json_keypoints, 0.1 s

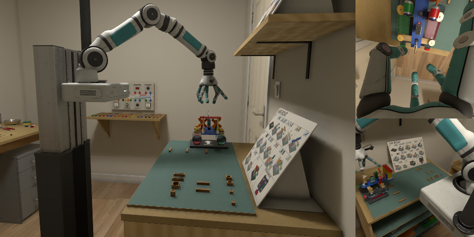R 598 360 1119, 4 -2 -100, -74 68 -4, 61, tips 0 -39 147, 113 -37 129, 22 31 146, -22 31 146, -113 -37 129. Base. Camera 600 -1149 1245, -12 98 -15, 99 12 1
{"arm": {"points": [592.8, 362.9, 1238.6, 627.4, 332.8, 1120.5, 567.7, 387.6, 1116.9], "thumb": [0.0, -39.0, 146.5], "index": [112.8, -36.7, 129.0], "middle": [22.4, 31.1, 146.1], "ring": [-22.5, 31.1, 146.2], "little": [-112.6, -36.7, 129.3]}, "base": [0.0, 0.0, 0.000]}

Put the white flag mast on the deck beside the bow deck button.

{"arm": {"points": [597.1, 323.5, 1275.7, 633.8, 290.3, 1156.7, 564.4, 354.2, 1154.9], "thumb": [0.0, -45.0, 146.5], "index": [112.0, -36.6, 129.4], "middle": [26.3, 36.7, 146.1], "ring": [-26.4, 36.7, 146.2], "little": [-112.6, -36.8, 129.3]}, "base": [-0.1, 0.0, 0.000]}
